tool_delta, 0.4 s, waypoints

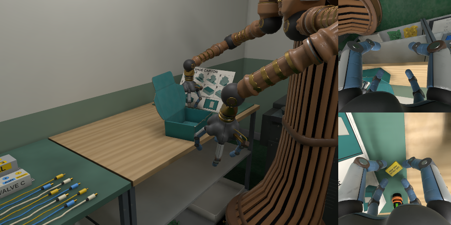R 132 595 1853, 0 100 0, -100 0 4, 66, tips 0 -43 179, 42 0 179, 0 43 179, -43 0 179. L 183 512 1002, -10 92 38, -20 36 -91, 109, tips 0 64 179, 64 0 179, 0 -64 179, -65 0 179. Base. Camera 642, 0 33 94, 100 1 0

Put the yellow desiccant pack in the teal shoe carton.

R501499514499500500501t500500500i500500500m500500500r500500500 L500500500500500500501t500500500i500500500m500500500r500500500 B500500500
